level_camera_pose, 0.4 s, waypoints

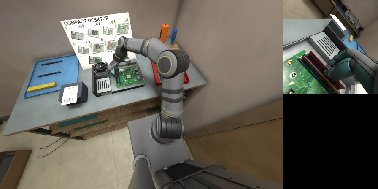R -181 491 439, 2 100 -1, -94 1 -33, 2, tips 13 31 104, 18 46 105, 3 46 104. Base. Camera 535, 0 86 50, 100 0 0
R455623360502600499406501467002t500500500i500500500m500500500 B500500500

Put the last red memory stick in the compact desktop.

R457608358502600499406501467020t500489500i500512500m500512501
